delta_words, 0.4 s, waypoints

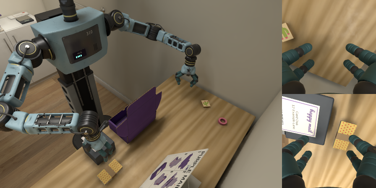R -188 740 384, 1 100 3, 89 1 -46, 77, tips 18 -47 131, 19 47 131, -19 47 131, -19 -46 131. L 277 748 843, -6 98 -17, -97 -2 26, 60, tips 19 38 120, 19 -38 120, -19 -38 120, -19 38 120. Base. Camera 865, 0 70 71, 100 0 0

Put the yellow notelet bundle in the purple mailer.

R right 55 down 41 near 58 tipnear 1 cw 15 tipleft 1 close 1i500500500m500500500r500500500 L right 6 down 2 away 1 tipnear 1 ccw 2 close 1t500500500i500500500m500500500r500500500 B500500500
